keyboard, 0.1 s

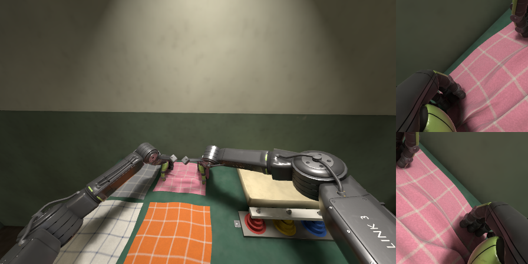R 19 493 514, -2 100 1, -16 -1 99, 77, tips 15 -1 124, 21 91 125, 4 92 125, -12 92 122, -28 91 108. L -157 492 528, 2 100 0, -23 1 -97, 67, tips 15 -5 124, 21 -84 125, 4 -88 125, -12 -82 122, -27 -84 110. Base. Camera 1307, 0 44 90, 100 0 0

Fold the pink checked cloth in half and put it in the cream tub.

R> x19 thumb 0 1 0 index 0 -1 0 L> x46 thumb 1 -14 -5 index 0 8 -1 middle 0 4 -1
